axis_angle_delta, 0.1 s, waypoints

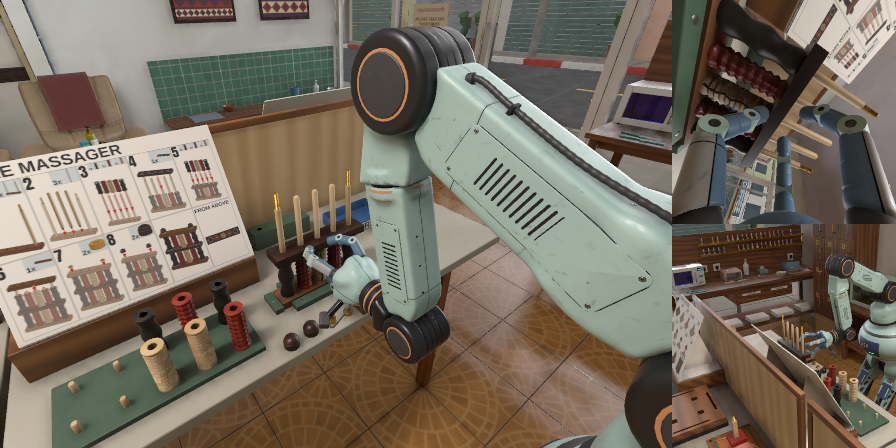R 499 21 949, 100 -1 -1, 1 1 100, 41, tips 0 -28 146, 25 15 146, -25 14 147. Base. Camera 31 322 1360, 69 -50 -53, -59 -80 -2

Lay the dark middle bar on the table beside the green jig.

position: 2.2 -0.1 -0.2; rotation: -0.34 0.38 -0.86 0.6; gripper: 4.1; thumb: 0.0 0.1 0.0; index: -0.1 0.0 0.0; middle: 0.0 0.0 0.0
base: 0.0 0.0 0.0
